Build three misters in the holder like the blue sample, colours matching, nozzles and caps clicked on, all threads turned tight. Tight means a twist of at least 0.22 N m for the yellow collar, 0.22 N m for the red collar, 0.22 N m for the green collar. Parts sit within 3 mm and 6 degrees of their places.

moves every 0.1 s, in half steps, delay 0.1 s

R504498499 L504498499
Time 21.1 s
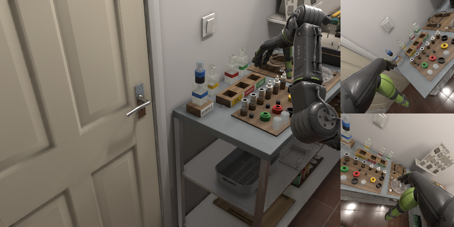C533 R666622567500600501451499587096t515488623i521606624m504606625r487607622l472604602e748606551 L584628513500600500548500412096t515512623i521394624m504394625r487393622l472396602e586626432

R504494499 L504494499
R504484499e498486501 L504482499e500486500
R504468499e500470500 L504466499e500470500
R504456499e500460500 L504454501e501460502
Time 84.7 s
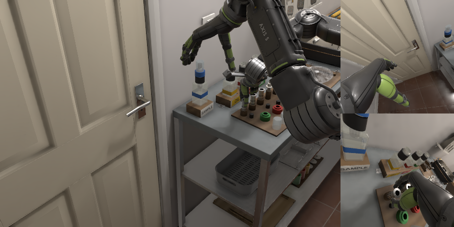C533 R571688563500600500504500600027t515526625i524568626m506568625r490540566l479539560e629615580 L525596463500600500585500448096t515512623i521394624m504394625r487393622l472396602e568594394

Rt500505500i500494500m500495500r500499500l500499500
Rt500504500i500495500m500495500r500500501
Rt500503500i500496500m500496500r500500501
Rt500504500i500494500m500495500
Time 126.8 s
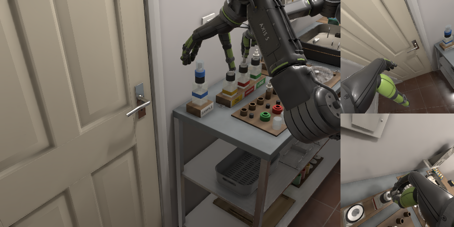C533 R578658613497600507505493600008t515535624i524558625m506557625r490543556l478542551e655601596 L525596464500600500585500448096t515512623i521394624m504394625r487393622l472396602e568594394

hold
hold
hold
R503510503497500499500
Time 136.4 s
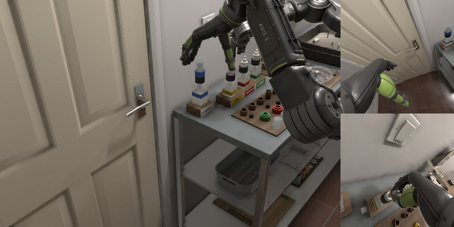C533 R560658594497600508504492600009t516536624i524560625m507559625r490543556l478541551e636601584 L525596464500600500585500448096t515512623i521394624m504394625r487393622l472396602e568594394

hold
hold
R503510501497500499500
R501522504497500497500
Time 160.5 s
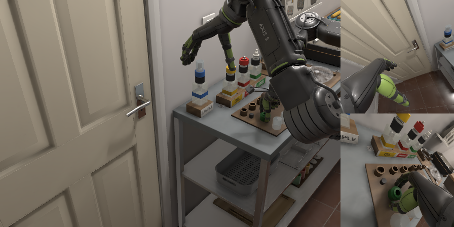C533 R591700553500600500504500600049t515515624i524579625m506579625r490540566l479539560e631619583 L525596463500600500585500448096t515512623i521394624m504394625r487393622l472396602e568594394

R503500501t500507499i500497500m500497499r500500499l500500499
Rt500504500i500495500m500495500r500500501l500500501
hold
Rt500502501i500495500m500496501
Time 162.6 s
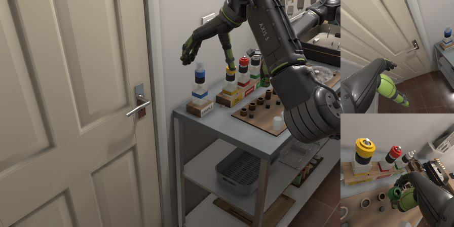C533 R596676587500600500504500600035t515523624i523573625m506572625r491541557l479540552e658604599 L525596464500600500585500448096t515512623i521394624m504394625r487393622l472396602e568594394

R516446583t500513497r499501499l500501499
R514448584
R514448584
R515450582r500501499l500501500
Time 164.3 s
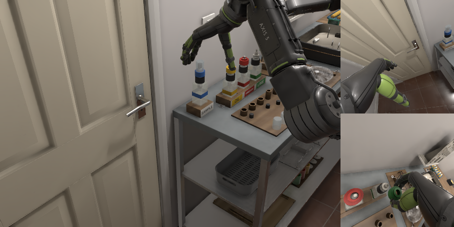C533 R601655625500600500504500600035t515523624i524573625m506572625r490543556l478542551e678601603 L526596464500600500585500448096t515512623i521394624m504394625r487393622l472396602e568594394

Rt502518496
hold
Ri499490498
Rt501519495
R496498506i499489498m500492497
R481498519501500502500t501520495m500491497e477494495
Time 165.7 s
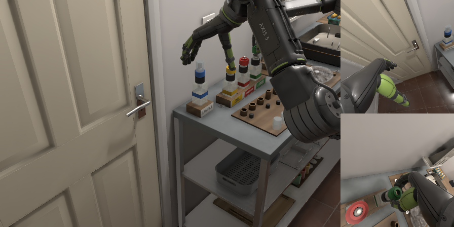C533 R594660632499600500504500600034t515523624i524573625m505571625r490543556l478542551e671602602 L526596464500600500585500448096t515512623i521394624m504394625r487393622l472396602e568594394

R502506499
hold
hold
hold
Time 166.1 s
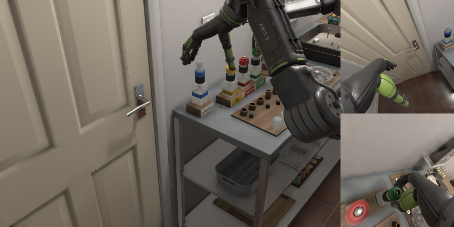C533 R594662632499600500504500600034t515523624i524573625m505571625r490543556l478542551e671603602 L525596464500600500585500448096t515512623i521394624m504394625r487393622l472396602e568594394

R501502497
R501506497
R502508499
R502508499
R502506499
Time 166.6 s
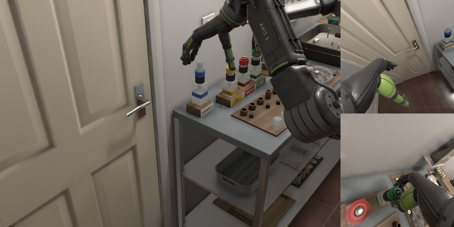C533 R594664631499600500504500600034t515523624i524573625m505571625r490543556l478542551e671604602 L525596464500600500585500448096t515512623i521394624m504394625r487393622l472396602e568594394

R502504499
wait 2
Rt501515496i499492498m501494498
Rt500505499i500497499m500498499
Rt500499500i500501500m500501500
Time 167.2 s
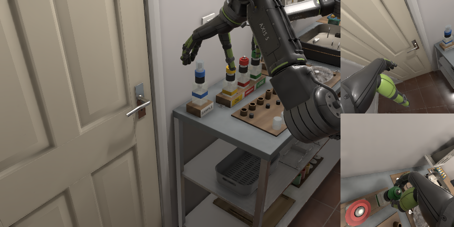C533 R594665631499600500504500600035t515523624i524573625m506572625r490543556l478542551e671604603 L526596464500600500585500448096t515512623i521394624m504394625r487393622l472396602e568594394

Rt500497500i500503500m499503500
Rt500495500i500505500m500505500
Rt500493500i500506500m500506500r500500503l501498503
Rt500495500i500503500m501504500r500499503l500499503
Rr500498507l501498505
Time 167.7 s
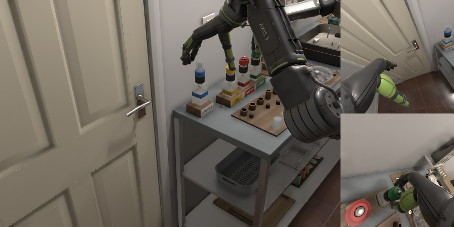C533 R594665631499600500504500600045t515518624i524578625m506577625r490543556l478542551e671604603 L525596464500600500585500448096t515512623i521394624m504394625r487393622l472396602e568594394

R502494499t500498500i500501500m501502500r500499503l500499503
R502476499r500500502l500500502
R502456499r500500502l501499503
R504450499
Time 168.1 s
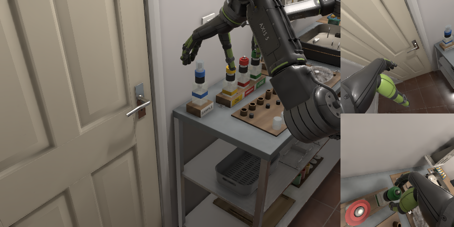C533 R594663631499600500504500600051t515514624i524580625m507580625r490541561l478540556e671604602 L525596464500600500585500448096t515512623i521394624m504394625r487393622l472396602e568594394

R503458497r500500502l501499503
R502474499r500500502
Rr500500502
hold
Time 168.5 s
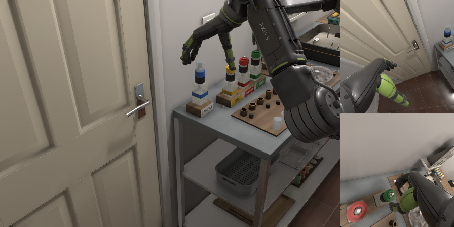C533 R594655631499600500504500600052t515514624i524580625m507580625r490541564l479539559e672601602 L526596464500600500585500448096t515512623i521394624m504394625r487393622l472396602e568594394

Rr500499501
R504498499
R513498500 B501500503
R524498502500504500500 B503499507
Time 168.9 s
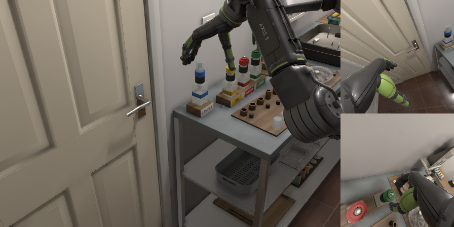C533 R594655631499600500504500600052t515514624i524580625m507580625r490540566l479539559e672601602 L525596464500600500585500448096t515512623i521394624m504394625r487393622l472396602e568594394

R535498503500506500500 B506499512
R546498504500506500500 B508499515
R553500505500506500500 B509499518
R554498505498508501500 B509498519
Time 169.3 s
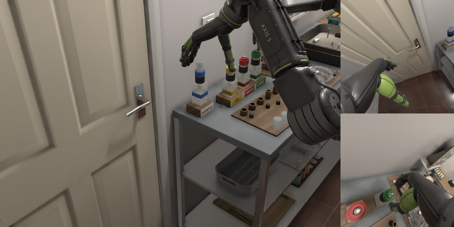C533 R595655631499600501504500600052t515514624i524580625m507580625r490540566l479539559e672601605 L524596461500600500587500450096t515512623i521394624m504394625r487393622l472396602e569594392

R554496503498508501500 B509498518
R549498502500506500500 B508499516
R541498503 B506499514
R528498501500504500500e517496501 B504499510
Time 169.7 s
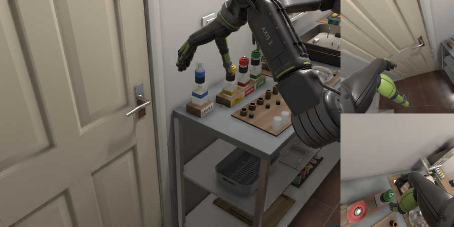C533 R594655632498600500504500600052t515514624i524580625m507580625r490540566l479539559e672603609 L522596456500600499589500455096t515512623i521394624m504394625r487393622l472396602e571594389

R515498499e504494499
hold
hold
hold
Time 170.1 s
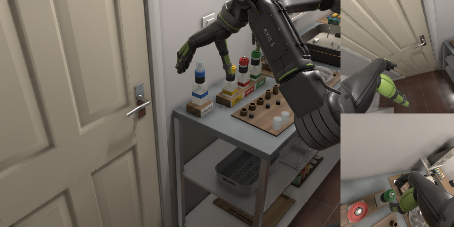C533 R594655632498600500504500600052t515514624i524580625m507580625r490540566l479539559e672603610 L522596454500600500590500457096t515512623i521394624m504394625r487393622l472396602e571595388

hold
R500496500497470499500t500498500i500502500m500502500
R500496500492438496500
R505494503486428496500t500498500
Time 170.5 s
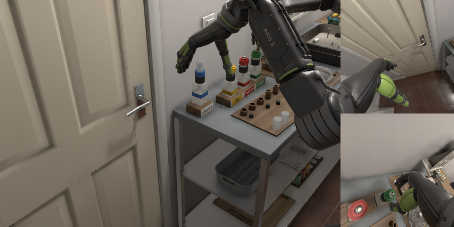C533 R594655631499600499495501600052t515513624i524580625m507581625r490540566l479539559e674604611 L522596454500600500590500457096t515512623i521394624m504394625r487393622l472396602e571594389

R503494503484428495500
R501496502483428493500
R498496501485428492500
R498498501489428493500
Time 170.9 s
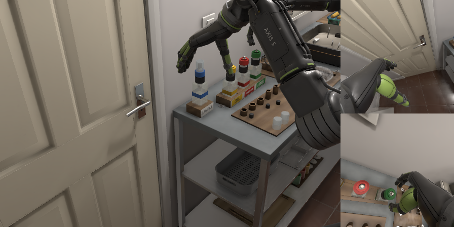C533 R595654632508599489444513582055t515512624i524582625m507582625r490540566l479539559e682608611 L522596454500600500590500457096t515512623i521394624m504394625r487393622l472396602e571594389

R500498500494432494500e494496500
R502496499499458496500
hold
R503498497
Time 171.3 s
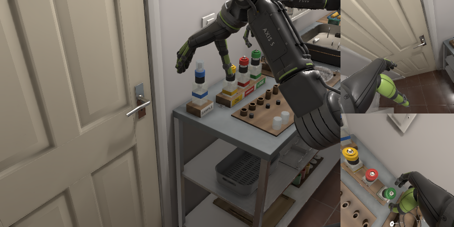C533 R594654632518598490415521549056t515512624i524582625m507582625r490540566l479539559e682608611 L522596454500600499590500457096t515512623i521394624m504394625r487393622l472396602e571594389

hold
hold
hold
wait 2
R503498495
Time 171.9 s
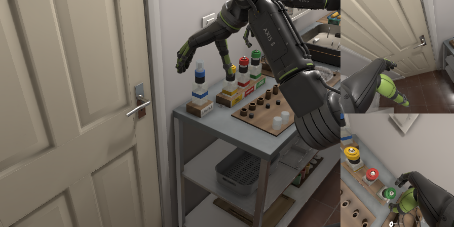C533 R594654632518598490415521548056t515512624i524582625m507582625r490540566l479539559e682608611 L522596454500600500590500457096t515512623i521394624m504394625r487393622l472396602e571594389

hold
R501496497
hold
hold
R503522501t500501500i500499500
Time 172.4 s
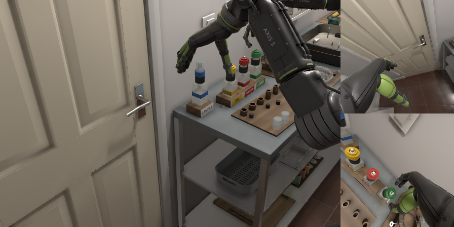C533 R594654632518598490415521548056t515512624i524582625m507582625r490540566l479539559e682608611 L522596454500600499590500457096t515512623i521394624m504394625r487393622l472396602e571594389

R503544501t500506500i500497500m500498500
R503550501t500501500i500499500m499500500
R502540499t500506500i500497500m500497500
R502522499t500498500i500500501m500499500
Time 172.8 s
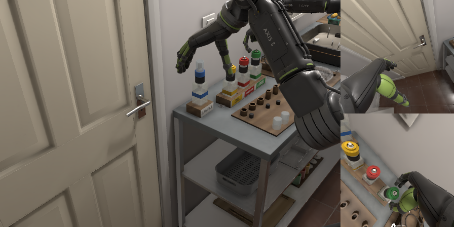C533 R594662632518598490415521548051t515515624i524580625m507581625r490540566l479539559e682610612 L522596454500600500590500457096t515512623i521394624m504394625r487393622l472396602e571594389

hold
Rt500497500i500501500
Rt500501500i500499499
R501498497t500507500i499496500m500497500
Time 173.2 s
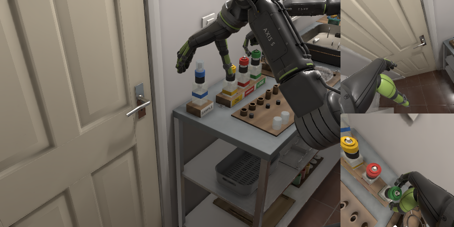C533 R594665632518598490415521548052t515514624i524580626m506580625r490540566l479539559e682611612 L522596454500600499590500457096t515512623i521394624m504394625r487393622l472396602e571594389

Rt500503500i500498500
R502500499t500508500i500496500m500496500r500500499l500500499
Rt500503500i500495500m500496500r500500501l500501500
Rt500504500i500495500m500495500
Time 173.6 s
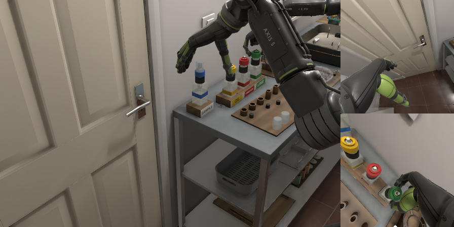C533 R594665632518598490415521548042t515520624i524576625m506577625r490540565l479539559e682611612 L522596454500600499590500457096t515512623i521394624m504394625r487393622l472396602e571594389

Rt500499500i499500500m500495500r500500501l500500501
Ri500501500m500495500
Rt500503500i500497500m500499500
Rt501513498i500493499m500497499r500500498l501500498
R503498497500506500500t501515498i500492499m500496499r500500497
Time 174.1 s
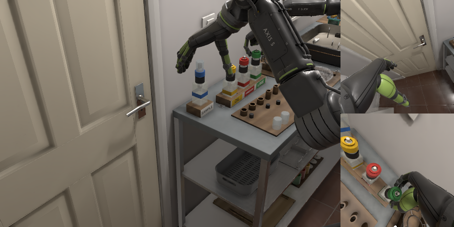C533 R594665632518598490415521548040t515519625i524575626m506572625r490540566l478539560e682611612 L522596454500600499590500457096t515512623i521394624m504394625r487393622l472396602e571594389

R504498499500542500500t501511498i499494499r500500497l501500497
R504498499499580498500t501513497i499492498m500494498r500500497l501500497
R503498497499598498500t502515496i499491498m499493497r500500497
R501498497499604498500t503518496i499490498m499492497r500500497l500500498e459478497
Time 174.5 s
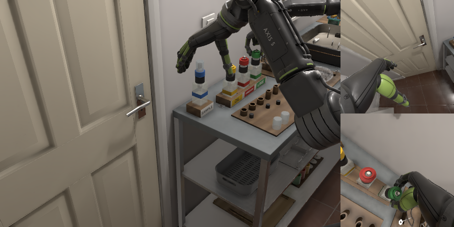C533 R595665632514598484434521572037t514522624i524574626m507573625r490540563l479539557e681611612 L522596454500600499590500457096t515512623i521394624m504394625r487393622l472396602e571594389

R504498499501606497500t503520495i498490498m499491497r500500497l500500498
R504498499501606497500t503521495i498489498m500491498l500500498
R503498497501606497500r500501497l500501498e435478490
R503496497499606498500l500501498
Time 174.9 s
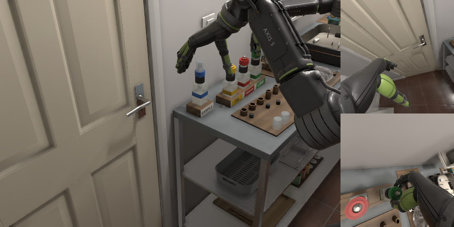C533 R594665632499598479505521598036t514522624i524573625m506572625r490539560l479539554e671607611 L522596454500600499590500457096t515512623i521394624m504394625r487393622l472396602e571594389

R503496497499606498500
R503498497500606500500r500501498l500501499
R503496497502606499500
R503496497499606498500e444504485
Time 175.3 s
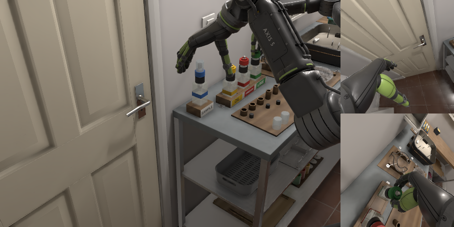C533 R594666632484598486574521564036t514522624i524573625m506572625r490541557l479540552e659605609 L522596454500600499590500457096t515512623i521394624m504394625r487393622l472396602e571594389

R501496496500606500500t504520495r499502499l500501499
R501496496500604500500
R501496497500604500500
R501498497502606499500
